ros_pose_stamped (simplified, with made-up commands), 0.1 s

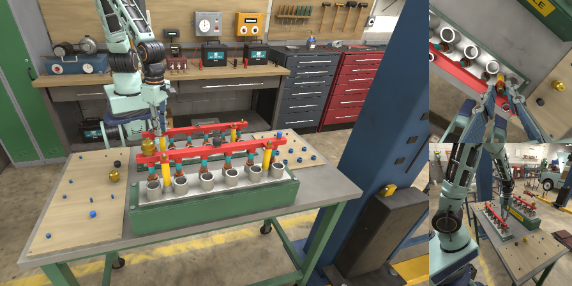R 428 27 150, 0 0 -100, 60 -80 0, 23. Base. Camera 1176 -174 567, -72 43 -54, 50 87 3
pose: {position: {x: 0.4278, y: 0.0272, z: 0.1505}, orientation: {x: -0.948, y: -0.318, z: 0.002, w: 0.001}}
gripper: {position: 0.0233}
base: {forward: 0.0000, left: 0.0000, turn_left: 0.000}

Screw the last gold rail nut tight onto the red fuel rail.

pose: {position: {x: 0.4281, y: 0.0273, z: 0.1502}, orientation: {x: -0.850, y: -0.526, z: 0.003, w: 0.000}}
base: {forward: 0.0000, left: 0.0001, turn_left: 0.000}
